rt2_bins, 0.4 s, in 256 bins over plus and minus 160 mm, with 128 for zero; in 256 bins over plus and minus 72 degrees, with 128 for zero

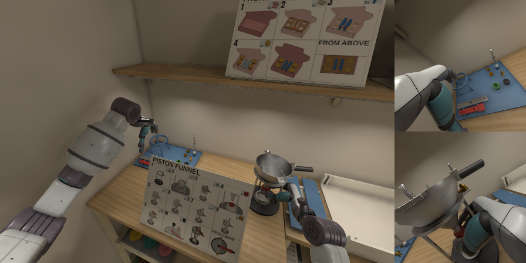R 643 -264 95, 56 68 -47, 77 -63 0, 38, tips 22 29 153, 30 87 155, 5 88 155. L 780 331 228, 0 7 -100, -100 3 1, 119, tips 22 30 142, 30 -146 143, 5 -146 144. Base. Camera 139 9 695, 85 9 -52, 10 -99 0

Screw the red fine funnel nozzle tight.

0 128 128 128 128 128 128 223 128 133 128 128 124 128 128 122 128 128 128 128 128 128 128 0 128 128 128 128 128 128 128 128 128 128 128 128
